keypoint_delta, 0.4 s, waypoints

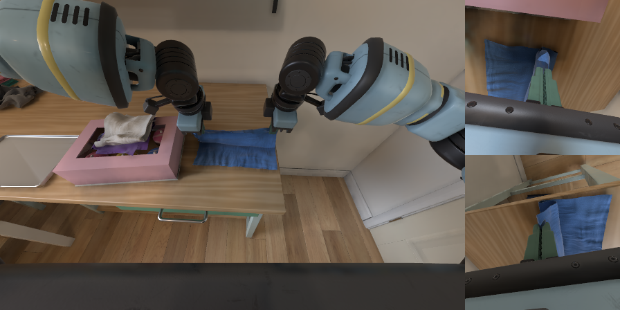R 123 324 352, -1 96 27, -7 27 -96, 2. L -95 320 349, 1 94 34, 5 -34 94, 2. Base. Head 0 52. Camera 401, 0 79 62, 100 0 0

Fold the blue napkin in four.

R500518474499493516500493526 L499518476499489522499496515 B500500500 E500500
